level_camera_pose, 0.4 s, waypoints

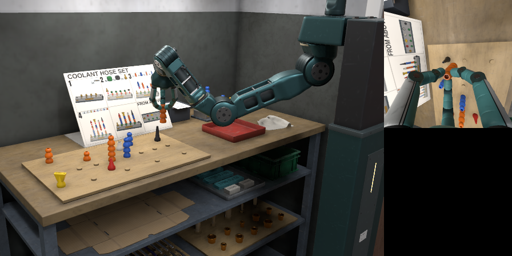R -101 379 1448, -5 95 32, 12 32 -94, 13, tips 0 -16 152, 12 7 152, -13 7 152. Base. Camera 548, 1 31 95, 100 -2 0
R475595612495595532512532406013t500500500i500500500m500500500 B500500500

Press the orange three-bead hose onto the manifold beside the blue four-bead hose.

R486578636495594534500534406001t500519490i478487485m523484483
